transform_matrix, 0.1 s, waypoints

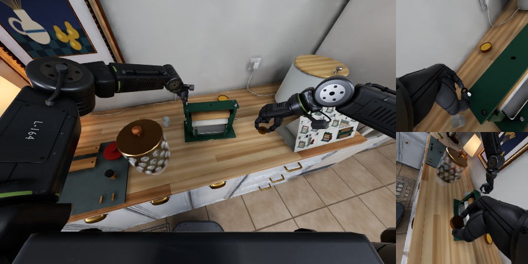R 431 -233 292, 0 0 -100, 40 92 0, 13, tips 13 20 104, 13 54 105, 6 38 53, -9 36 47, -18 35 43. L 675 61 219, -5 -10 -99, -99 14 3, 5, tips 15 -25 91, 16 -48 92, 5 -37 55, -9 -35 49, -18 -34 45. Base. Head 0 52. Camera 130 -1 659, 61 0 -79, 0 -100 0
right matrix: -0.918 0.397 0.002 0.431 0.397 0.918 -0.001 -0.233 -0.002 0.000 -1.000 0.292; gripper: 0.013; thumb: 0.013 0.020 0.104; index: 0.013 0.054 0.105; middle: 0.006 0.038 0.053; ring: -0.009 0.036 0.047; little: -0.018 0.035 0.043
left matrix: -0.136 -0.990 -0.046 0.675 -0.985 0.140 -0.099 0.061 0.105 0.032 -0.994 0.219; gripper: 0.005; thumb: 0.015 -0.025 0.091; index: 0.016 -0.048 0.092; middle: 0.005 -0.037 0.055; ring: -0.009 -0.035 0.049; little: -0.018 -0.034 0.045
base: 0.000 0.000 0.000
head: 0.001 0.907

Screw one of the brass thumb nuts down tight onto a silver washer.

right matrix: -0.917 0.398 0.005 0.431 0.398 0.917 0.001 -0.232 -0.004 0.003 -1.000 0.292; gripper: 0.000; thumb: 0.014 0.032 0.101; index: 0.014 0.043 0.101; middle: 0.006 0.038 0.052; little: -0.018 0.034 0.044
left matrix: -0.136 -0.990 -0.045 0.675 -0.985 0.140 -0.099 0.061 0.104 0.031 -0.994 0.213; gripper: 0.000; thumb: 0.015 -0.028 0.090; index: 0.016 -0.043 0.090
head: -0.003 0.907
